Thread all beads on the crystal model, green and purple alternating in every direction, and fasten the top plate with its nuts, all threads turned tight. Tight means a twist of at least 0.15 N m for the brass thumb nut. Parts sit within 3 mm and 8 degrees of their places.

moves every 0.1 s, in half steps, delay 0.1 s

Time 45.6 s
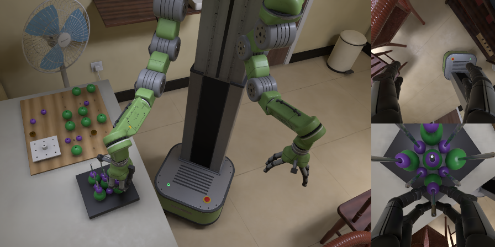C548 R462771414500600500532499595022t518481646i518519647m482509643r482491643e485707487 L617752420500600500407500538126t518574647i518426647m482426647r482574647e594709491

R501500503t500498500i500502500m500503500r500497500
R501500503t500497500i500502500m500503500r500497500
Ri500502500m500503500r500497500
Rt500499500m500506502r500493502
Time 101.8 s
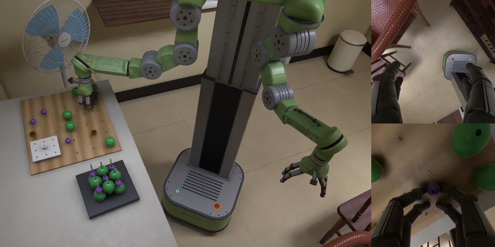C548 R406787535500600500527500596020t518483647i518519647m482511645r482488645e483717528 L631751410500600500407500538126t518574647i518426647m482426647r482574647e608709480

Rr500503499
R502484501
R502466501
R502440496
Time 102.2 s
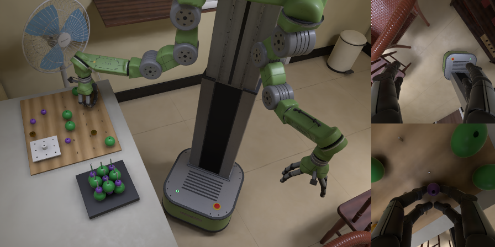C548 R406785535500600500527500596020t518483647i518519647m482508644r482491643e483717528 L631751410500600500407500538126t518574647i518426647m482426647r482574647e608709480

R507418488
R520418458500498500500
R536432424501496498500
R547450403501494498500
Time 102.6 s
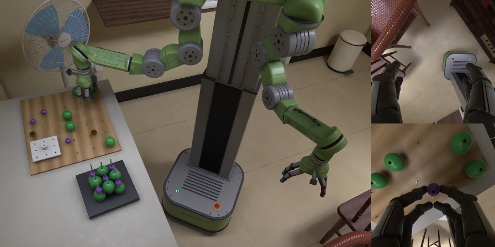C548 R409769528499600500526500597020t518483647i518519647m482508644r482491643e485713527 L631751410500600500407500538126t518574647i518426647m482426647r482574647e608709480

R553462392501492498500
R552470389499490497500
R553472388498490499500
R552472389498492499500
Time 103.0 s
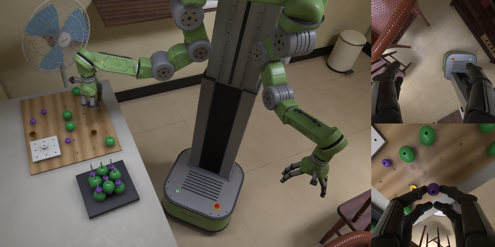C548 R420761505499600501520499598020t518483647i518519647m482508644r482491643e493712522 L631752410500600500407500538126t518574647i518426647m482426647r482574647e608709480

R552472389499492497500
R552472389499492497500
R552470389496490498500
R552470389496490498500
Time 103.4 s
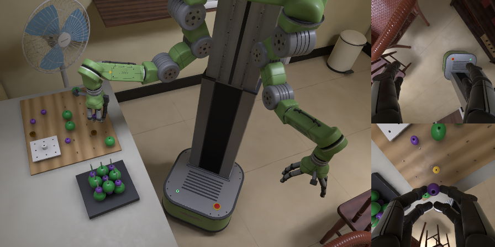C548 R431755481500600501514499599020t518483647i518519647m482508644r482491643e497710517 L631752410500600500407500538126t518574647i518426647m482426647r482574647e608709480

R553470388498492499500
R555474389498492499500
R555478389498490499500
R553484388498490499500
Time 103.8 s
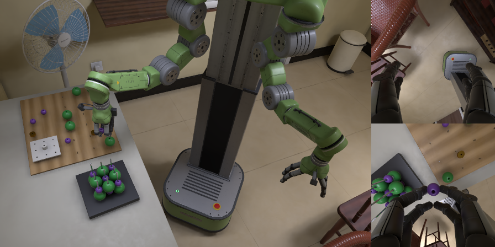C548 R442749457500600501507499600020t518483647i518519647m482508644r482491643e496708509 L631752410500600500407500538126t518574647i518426647m482426647r482574647e608709480

R553492388498492499500
R552498394498494499500
R547502403498494499500
R536502424
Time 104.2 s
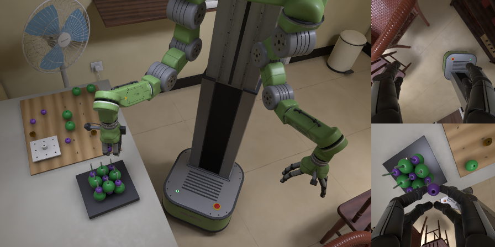C548 R453748434500600501502499600020t518483647i518519647m482508644r482491643e494706497 L631752410500600500407500538126t518574647i518426647m482426647r482574647e608709481

R525502448
R517500473496498500500
hold
R501498503
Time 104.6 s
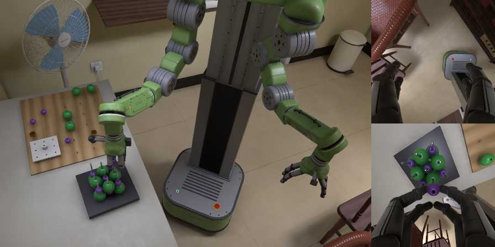C548 R458749423500600500500500600020t518483647i518519647m482508644r482491643e494705489 L631752410500600500407500538126t518574647i518426647m482426647r482574647e608709481

hold
R499500502
R498508499
R498518499
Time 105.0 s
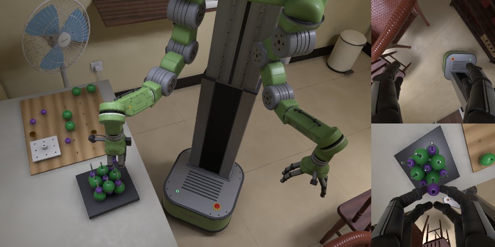C548 R458749424500600500500500600020t518483647i518519647m482508644r482491643e494705489 L631752410500600500407500538126t518574647i518426647m482426647r482574647e608709481

R499518502
R500514504
R501514503
R501516503
